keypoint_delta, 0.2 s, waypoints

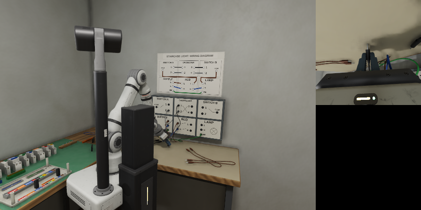R 95 520 1358, 56 77 30, -47 -1 88, 10. Base. Camera 556, 0 16 99, 100 -2 0

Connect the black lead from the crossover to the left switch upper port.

R499496500496500508505500490 B500500500
